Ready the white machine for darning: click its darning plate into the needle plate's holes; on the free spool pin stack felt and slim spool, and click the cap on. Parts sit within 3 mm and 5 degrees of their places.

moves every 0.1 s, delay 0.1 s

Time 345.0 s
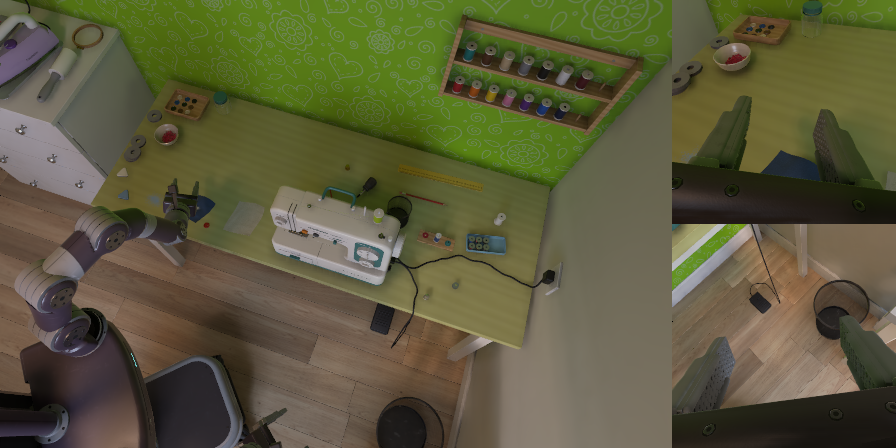C566 R468817248559571539555500416094e401715225 L373827435494540591597524496056e359742357

L462493537499499501500
L463493535499499501500
L469493530499499501500
L477494522500499501500
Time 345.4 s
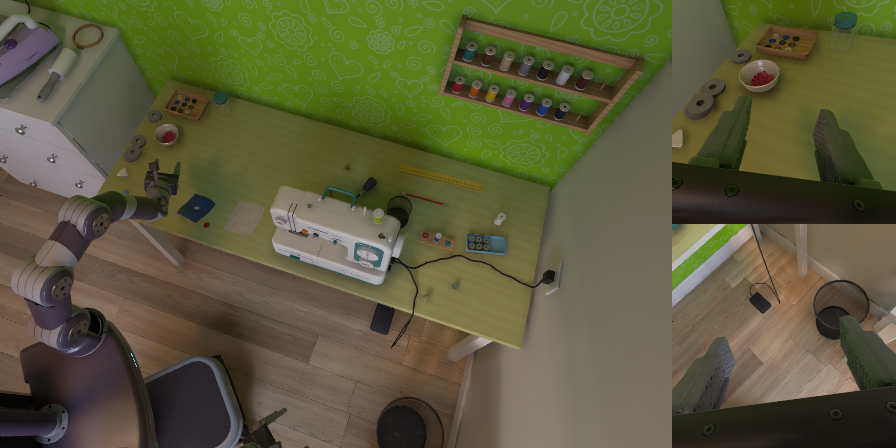C566 R468817248559571539555500416094e401715225 L357824452492541591597526497056e348743364

L486496513
L493498504
hold
hold
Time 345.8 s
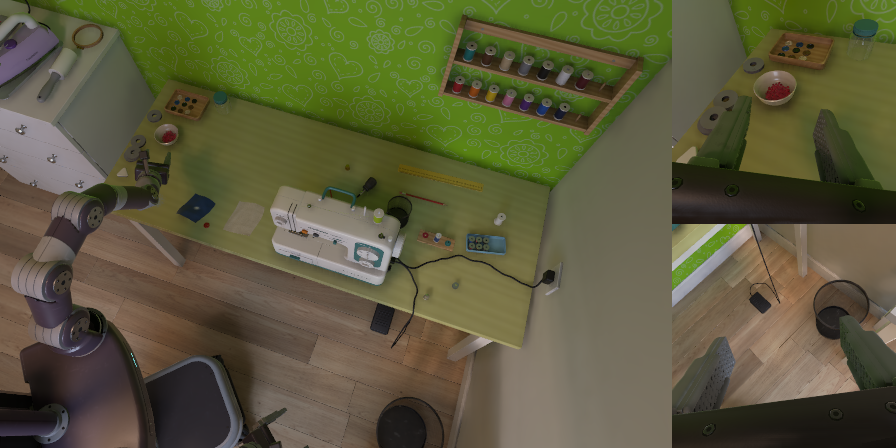C566 R468817248559571538555500416094e401715225 L350823459491542590596527498056e343744367

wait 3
L500498498
hold
hold
L500499499
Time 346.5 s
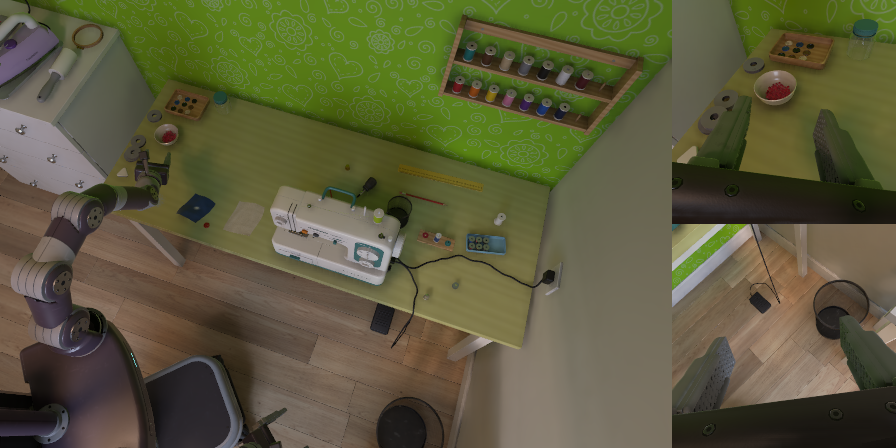C566 R468817248559571538555500416094e401715225 L351823458490541591596527498056e344743367

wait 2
B504498502
B510495506
B517492510
B524489514
